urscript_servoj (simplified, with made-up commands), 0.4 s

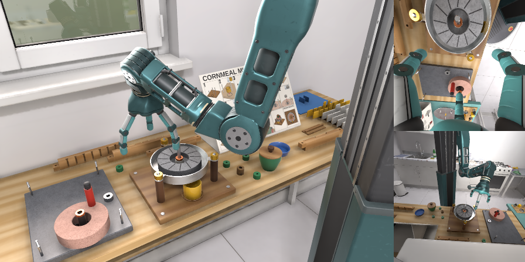R joints 13 6 116 -34 -97 -133, 403 -139 192, 0 0 -100, -30 95 0, 139, tips 0 -78 153, 67 39 153, -68 39 153. Torso joints 819. Base. Camera 140 552 633, 16 -85 -50, -98 -18 -2
servoj([0.2321, 0.0981, 2.0169, -0.5919, -1.6856, -2.3139])
rq_move(14)
set_thumb([0.000, -0.078, 0.153])
set_index([0.067, 0.039, 0.153])
set_middle([-0.068, 0.039, 0.153])
set_torso([0.819])
set_base([0.000, 0.000, 0.0000])

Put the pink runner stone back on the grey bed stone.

servoj([0.0060, 0.2194, 1.8065, -0.6168, -1.6555, -2.1963])
rq_move(15)
set_middle([-0.067, 0.039, 0.152])
set_base([0.000, 0.000, -0.0001])
